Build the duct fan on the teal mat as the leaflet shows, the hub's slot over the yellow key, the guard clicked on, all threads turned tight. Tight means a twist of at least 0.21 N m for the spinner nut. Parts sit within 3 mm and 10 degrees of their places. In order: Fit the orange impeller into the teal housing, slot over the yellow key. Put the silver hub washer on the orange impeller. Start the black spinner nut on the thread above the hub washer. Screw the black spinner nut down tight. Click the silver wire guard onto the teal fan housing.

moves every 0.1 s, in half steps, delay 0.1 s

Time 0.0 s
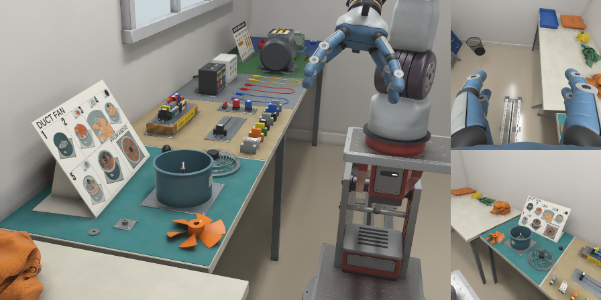C523 R555557461475565429403490524126t518426647i518574647m482574647r482426647e621474574

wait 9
R498502502500502500500
R486506516502510496500t500504500i500496500m500496500r500504500
R470516532504520490500t500507500i500493500m500493500r500507500
R451532553506534484500t500510500i500490500m500490500r500510500
R437550565508544480500t500510500i500490500m500490500r500510500
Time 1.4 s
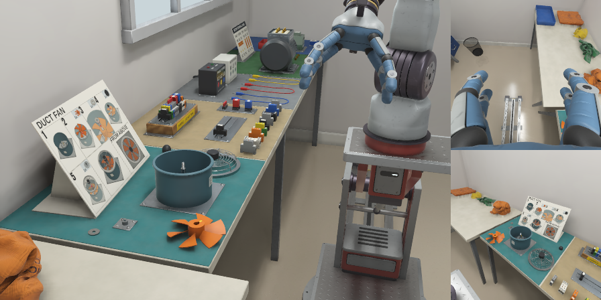C523 R552559465473567431405492530124t518430647i518570647m482570647r482430647e621474574

R429564575510550478500t500509500i500490500m500490500r500511500
R425574577512554478500t500507500i500489500m500489500r500511500
R425580577510554478500t500505500i500489500m500489500r500511500
R427586575510554478500t500505500i500489500m500489500r500511500
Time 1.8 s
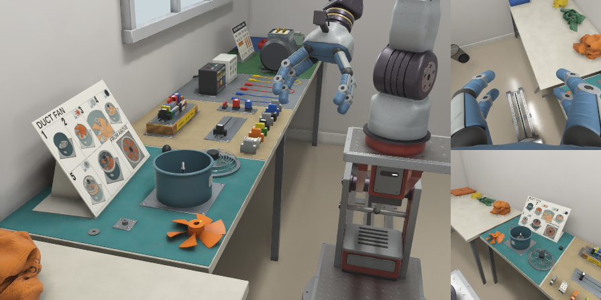C523 R538571479463576446419503559100t518442647i518557647m482557647r482443647e618474570

R427590575510552480500t500506500i500489499m500489499r500511498
R429590573510550480500t500507500i500489494m500489494r500511494
R435586569506548482500t500508500i500489490m500489490r500511490
R443578559506542486500t500509498i500489486m500489486r500510486
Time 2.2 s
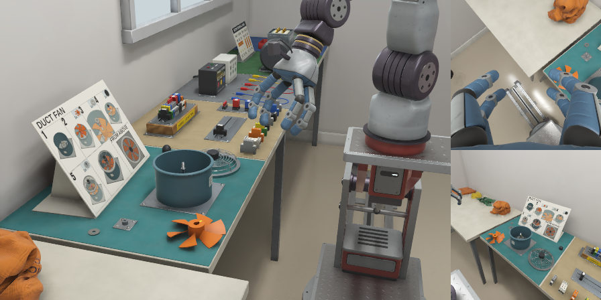C523 R524588494459584465446509584079t518449647i518544646m482544646r482457645e607475561

R457560545504532490500t500509494i500491489m500491489r500509489
R470542532502522494500t500509491i500496493m500496493r500504493
R484520518502512498500t500509488i500497497m500497497r500503497
Rt500509489r500501499
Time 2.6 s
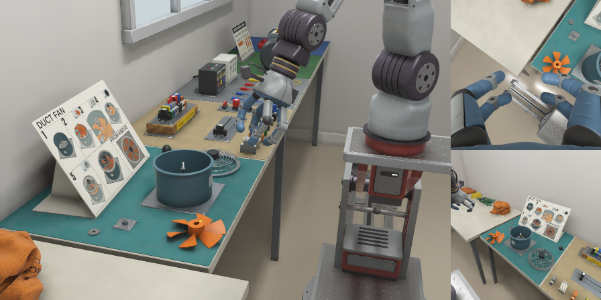C523 R515601504459588477468510594055t518460642i518531632m482531632r482469631e596477555

R498500500500500500500t500508496i500495498m500495498r500506498
Rt500511500i500483493m500483493r500518493
R500500500t500497502i500501500m500501500r500500501
Rt500498497i500504502m500504502r500495502
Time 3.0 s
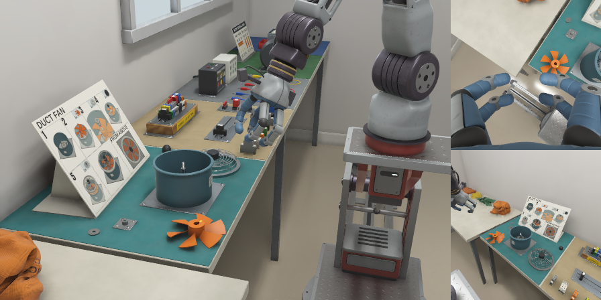C523 R514602505459588478470510595038t518471634i518526629m482526629r482475629e594478554

Rt500503497i500503504m500503504r500496504 B503500495
Rt500503497i500502501m500502501r500497501 B511500482
Rt500500499i500502500m500502500r500497500 B521500463
Ri500504500m500504500 B531501446
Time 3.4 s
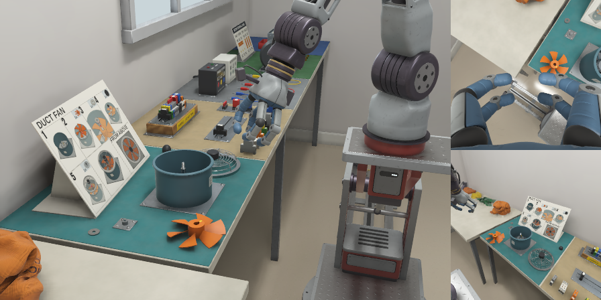C523 R512602506459588478471510595037t518473631i518526631m482526631r482474631e593478554

B535502438
Rr500499500 B535503440
B528503451
B518503468
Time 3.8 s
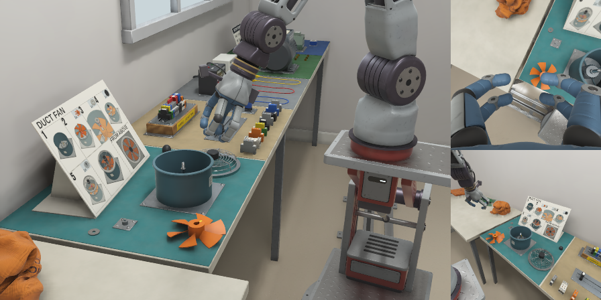C523 R491602514456589485486510599043t518470631i518530631m482530631r482470631e579478549

hold
hold
hold
hold
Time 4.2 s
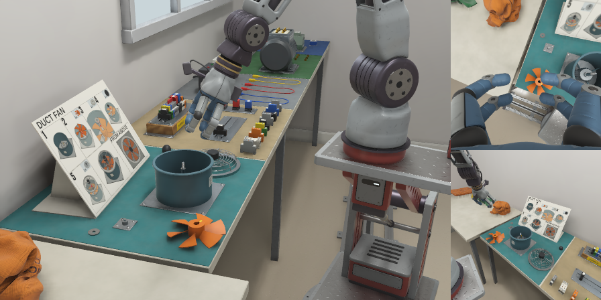C523 R484602518455589488492510599044t518470631i518530631m482530631r482470631e574478547

hold
R498520509501502496500
R497544519502504491500
R496580526502510483500
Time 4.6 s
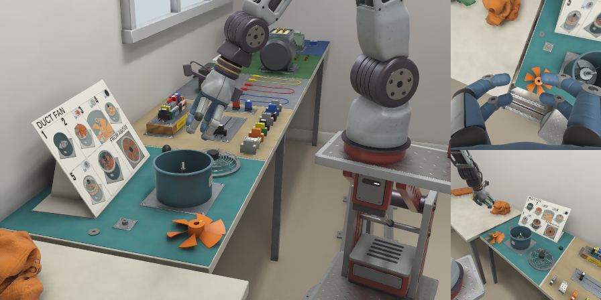C523 R484604519457589488493510599044t518470631i518530631m482530631r482470631e573478547

R497602528500514477500
R494624526501516473500
R496630524503514470500
R495636520507510463500
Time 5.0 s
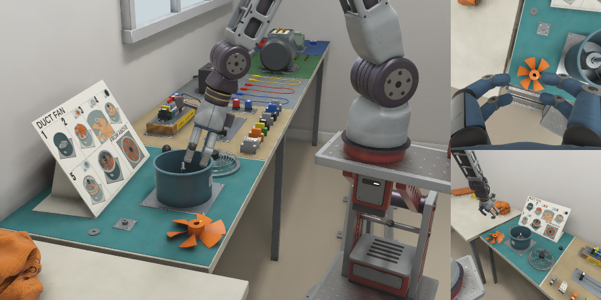C523 R484626524471595492504509600044t518470631i518530631m482530631r482470631e555485544

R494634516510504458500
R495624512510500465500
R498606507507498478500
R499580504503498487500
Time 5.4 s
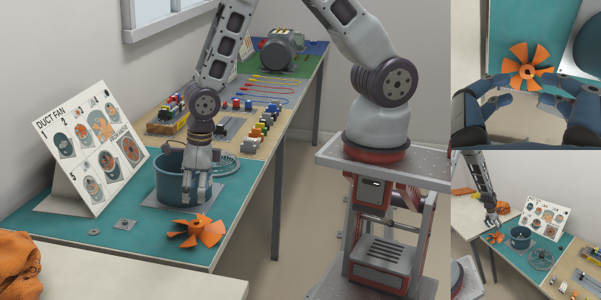C523 R484652527495600499508502600044t518470631i518530631m482530631r482470631e530502539

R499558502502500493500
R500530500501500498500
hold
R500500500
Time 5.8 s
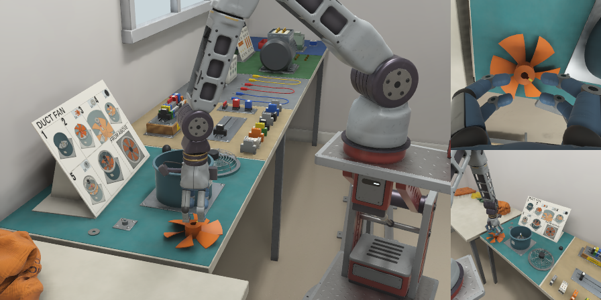C523 R484662527500600500507500600044t518470631i518530631m482530631r482470631e521512537

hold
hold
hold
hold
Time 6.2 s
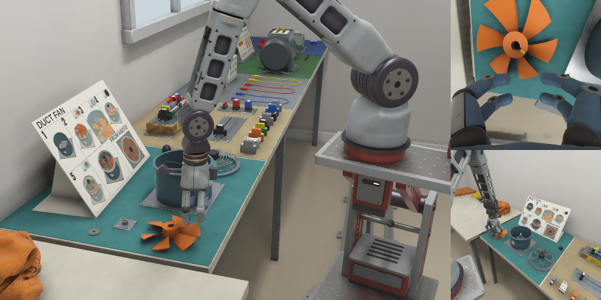C523 R484662528500600500507500600044t518470631i518530631m482530631r482470631e521512537

hold
R479500497
R457500492500502500500
R434500490
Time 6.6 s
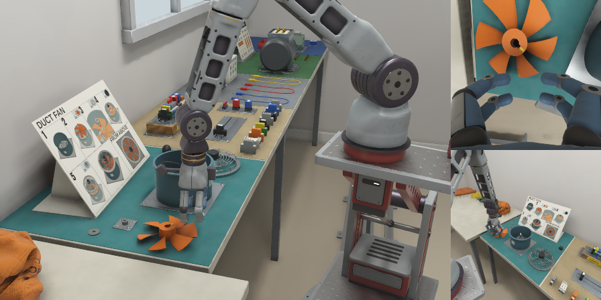C523 R481662527500600500507500600044t518470631i518530631m482530631r482470631e520513537

R427500487500502500500
R431502488500502500500
R451500492
R472500497
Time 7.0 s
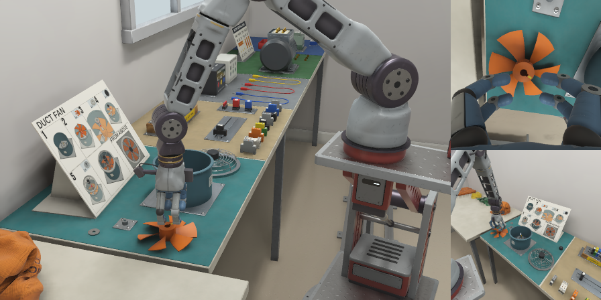C523 R468662525500600500509500600044t518470631i518530631m482530631r482470631e516518536

hold
hold
hold
R500522500
R500544498
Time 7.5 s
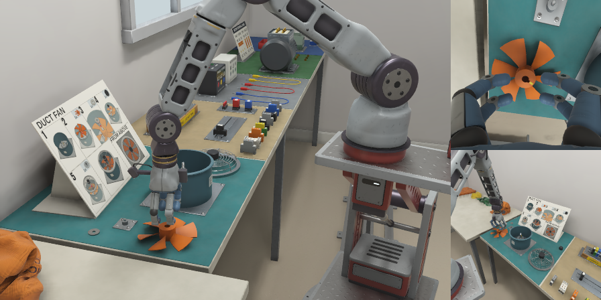C523 R465662525500600500509500600044t518470631i518530631m482530631r482470631e515519536

R500554498
R502542500
R500526502
hold
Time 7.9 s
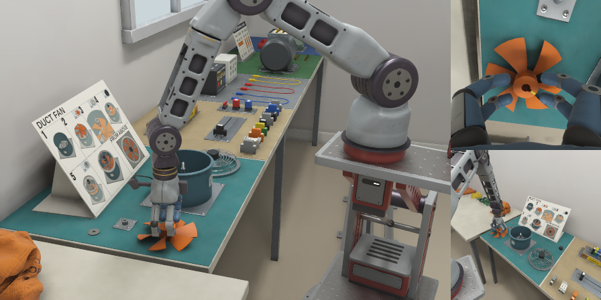C523 R465671524500600500509500600044t518470631i518530631m482530631r482470631e511526535

hold
hold
Rt500505500i500496500m500496500r500503500
Rt500508500i500493500m500493500r500507500
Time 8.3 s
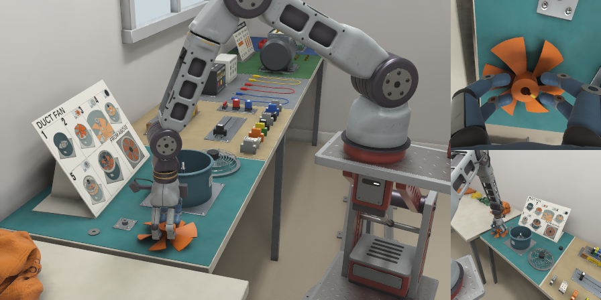C523 R465672525500600500509500600044t518470631i518530631m482530631r482470631e511527535

Rt500511500i500490500m500490500r500510500
Rt500504500i500495500m500495500r500505500
Rt500499499i500497499m500497499r500503499
Rt500501498i500495497m500495497r500505497
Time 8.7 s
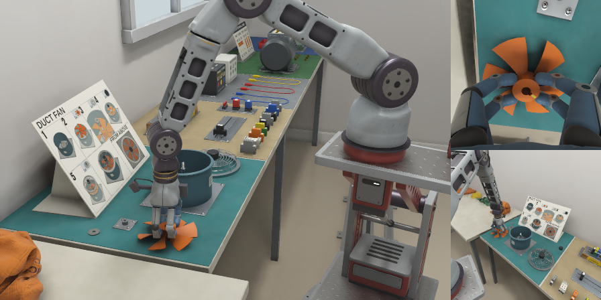C523 R465672525500600500509500600026t518479631i518522631m482522631r482478631e511527535

Rt500503497i500492496m500492496r500507496
Rt500500501i500498501m500498501r500502501
Ri500501502m500502502r500499502
Rt500501500i500498500m500499500r500502500
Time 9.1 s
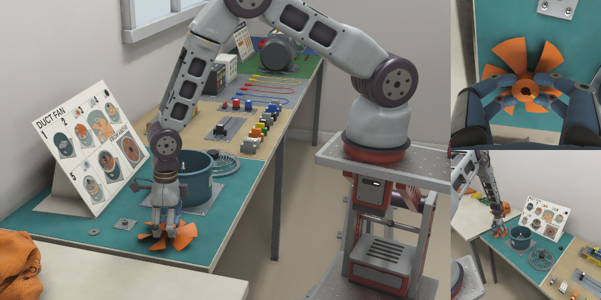C523 R465672525500600500509500600024t518479630i518519630m482519629r482480630e511527535

Rt500504499i500495498m500495498r500506498
Rt500505498i500493497m500492497r500508497
R500490500i500493497r500507497
R500468500500498500500
R500442500500496500500m500494497
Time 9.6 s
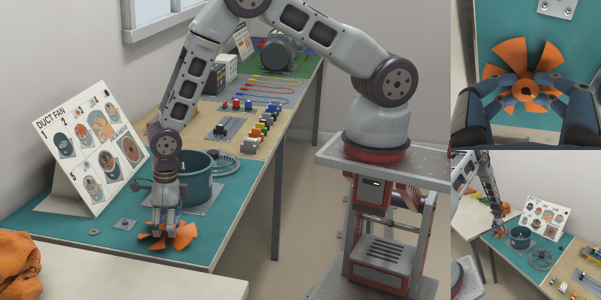C523 R466672525500600500509500600023t518480630i518519630m482519630r482480630e511526535

R500424500500492500500
R500412500500492500500
R500408500500492500500
R503410512500488498500
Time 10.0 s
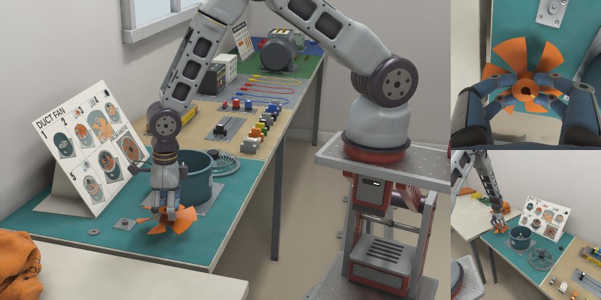C523 R465658525500600500505500600023t518480630i518519630m482518630r482480630e517516537

R504414534500484498500
R508430564500482500500
R511458594500478500500
R515484616502476500500
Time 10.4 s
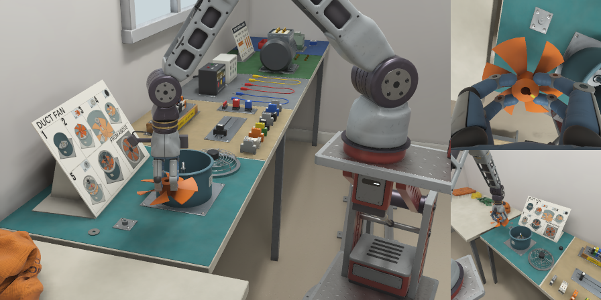C523 R466641531500600500495500600023t518480630i518519630m482518630r482480630e526505542

R513496627502474500500
R515498626502474500500
R516500628500474500500
R516500622500476500500
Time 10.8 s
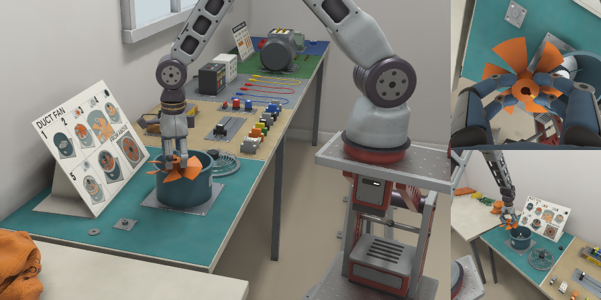C523 R469639555500600500477500597023t518480630i518519630m482518630r482480630e528502556

R512504613502478500500
R509512586502482500500
R505522554502486500500
R504522526
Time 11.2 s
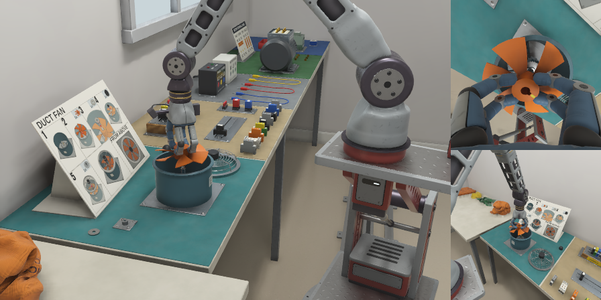C523 R472640577500600500463500593023t518480630i518519630m482518630r482480630e529502568

R502514508
hold
hold
hold
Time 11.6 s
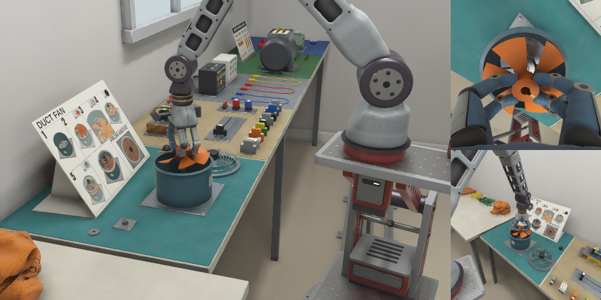C523 R472643580500600500460500591023t518480630i518519630m482518630r482480630e528503570

R500508498500496500500
R499518496500492500500
R499526496
R500528498
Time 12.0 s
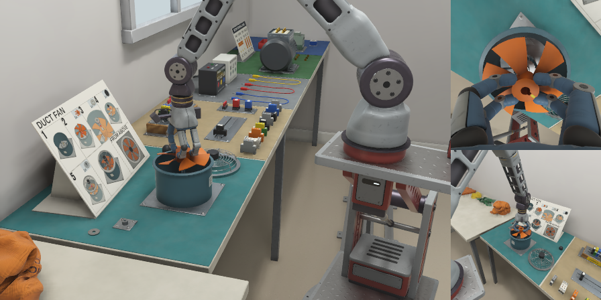C523 R472644580500600500457500590023t518480630i518519630m482518630r482480630e527504570

R498528500
R498528500
R500530500
R500528500
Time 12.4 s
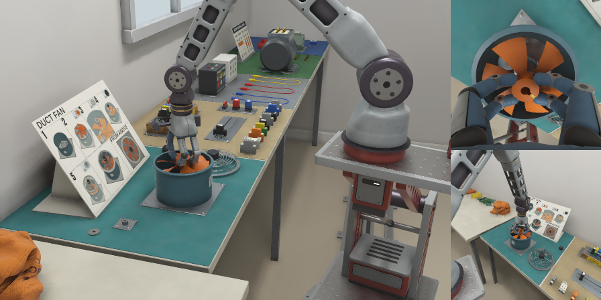C523 R472650580500600500456500590023t518480630i518519630m482518630r482480630e523508570

R500528500
R500524500
R500520500
R500514500
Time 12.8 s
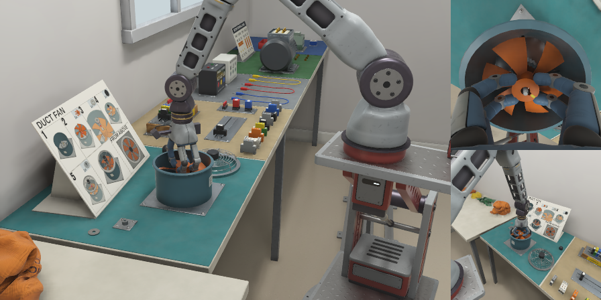C523 R472656580500600500457500590023t518480630i518519630m482518630r482480630e520511571

R500508500
hold
hold
R500500500t500502499i500496499m500497499r500504499
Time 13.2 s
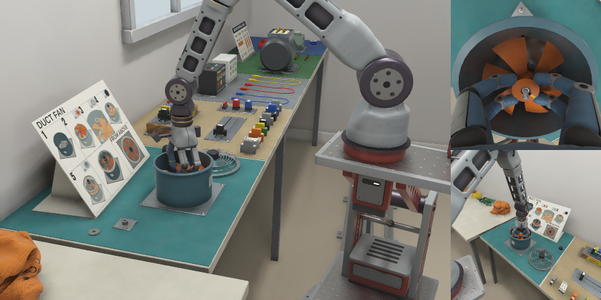C523 R472657580500600500457500590023t518480630i518519630m482519630r482481630e519513571

R500498500t500500501i500499500m500499500r500501500
R500496500t500499500i500501500m500501500r500499500
R500490500500498500500
R500472500500492500500t500498500i500502500m500502500r500498500
R498450499500486500500t500498500m500502500
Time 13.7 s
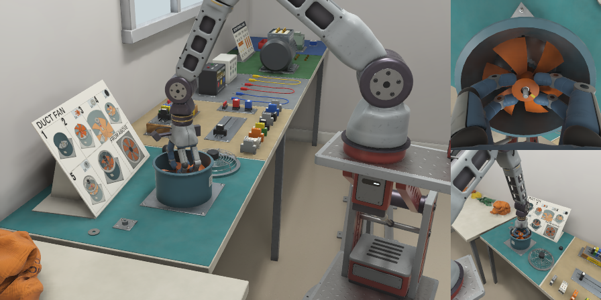C523 R472656580500600500456500590025t519479630i518520630m482519630r482479630e519512571

R490428492500468500500t500495500i500505500m500506500r500495500
R479424481500450500500t500493500i500507500m500508500r500493500
R460446463500430500500i500507500
R446478448500416498500t500497500
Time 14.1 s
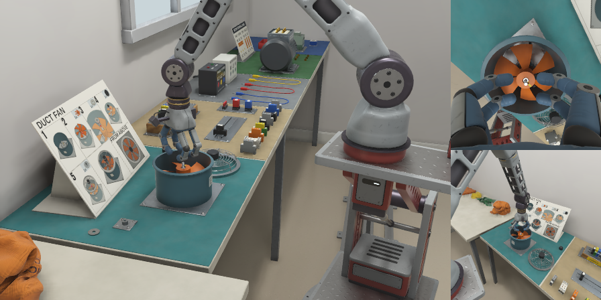C523 R469643577499600500434500575036t519473630i518525630m482526630r482474630e526505569

R438496441501408498500
R436500442500406500500
R435500440500406500500
R435500440500408500500
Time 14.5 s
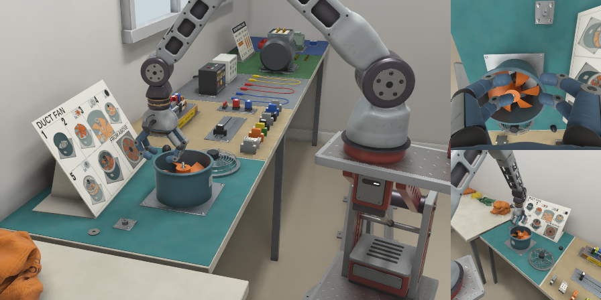C523 R457641566500600500402500521041t519471630i518528631m482528630r482472630e522508562

R435500440500408502500
R436502442500406500500
R436500442500406500500
R435500440500408500500
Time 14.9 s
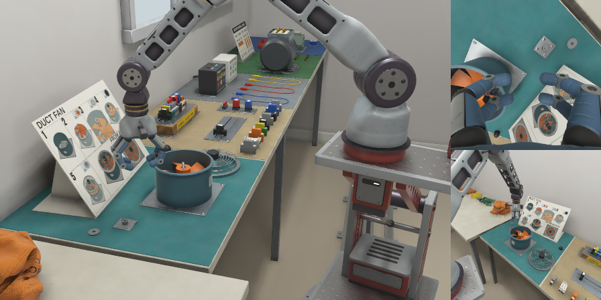C523 R444641554501600500409501458041t519471630i518529631m482528630r482472630e516515556

R436500442500408502500
R435500440500406500500
R438500441500406500500
R436502442500408500500
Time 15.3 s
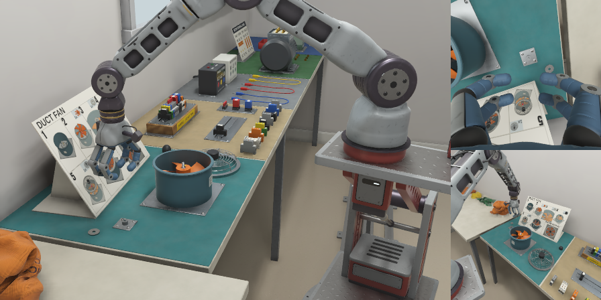C523 R431641542500600500453501412041t519471630i518529631m482528630r482472630e510524549

R438508443500408502500
R441518447500406500500
R451540454500406500500
R460562463500410500500
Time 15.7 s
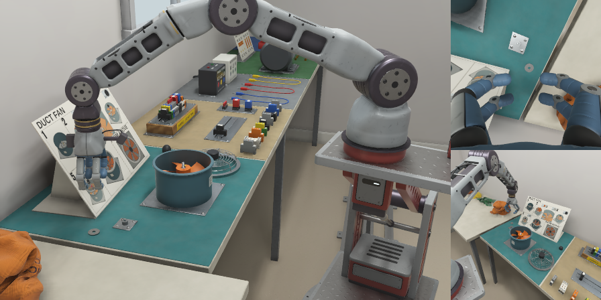C523 R419644531501600501516500401041t519471630i518529631m482528630r482472630e504537543

R473582476499422502500
R486588487499434502500
R495578497500452500500
R498558499500468500500
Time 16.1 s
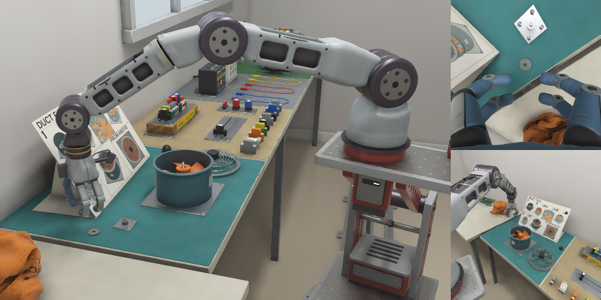C523 R414660527500600500563500422041t519471630i518529631m482528630r482472630e498553540

R500532500500484500500
hold
R500500500
hold
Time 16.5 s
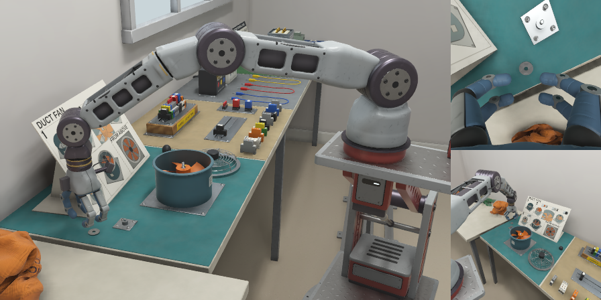C523 R414665526500600500571500429041t519471630i518529631m482528630r482472630e497559540

hold
R500520500
R500538500
R502548500
R500540500
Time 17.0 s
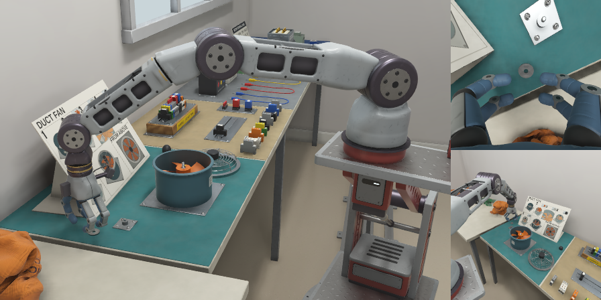C523 R414670526501600500570500429041t519471630i518529631m482528630r482472630e496562540

R500536500
R500530500
R500518500
hold
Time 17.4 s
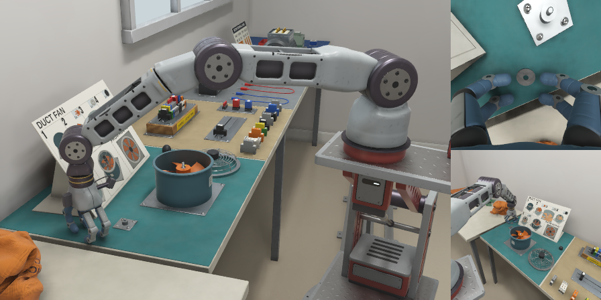C523 R414677526501600500570500429041t519471630i518529630m482528630r482472630e496567539

hold
Rt500503500i500499500m500499500r500501500
Rt500507500i500495500m500495500r500505500
Rt500510500i500492500m500492500r500508500
Rt500511500i500489500m500489500r500511500
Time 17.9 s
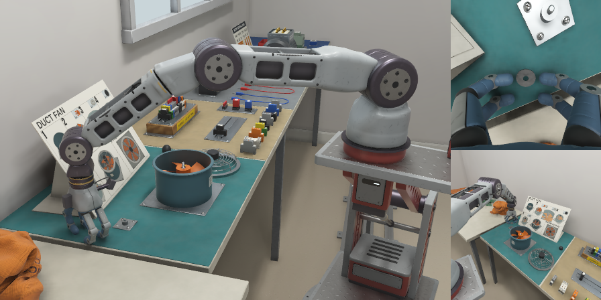C523 R414677526500600500570500429034t519476630i518526630m482526630r482474630e495568539

Ri500489500m500489500r500511500
Rt500500501i500500501m500495500r500505500
Rt500493499m500495500r500505500
Rt500497498i500496498m500499499r500501499
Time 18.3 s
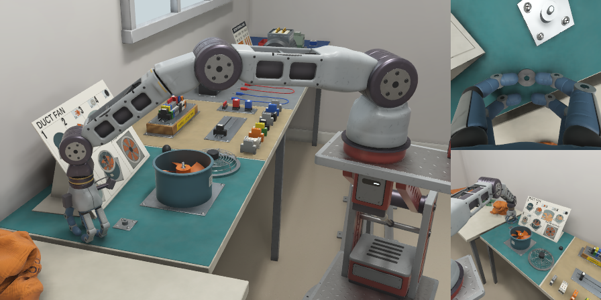C523 R414677526500600500570500429024t519481631i518521631m482516630r482484630e495568539

Rt500502498i500491497m500495498r500505498
hold
Rt500505499m500496498r500504498
Rm500497499r500503499
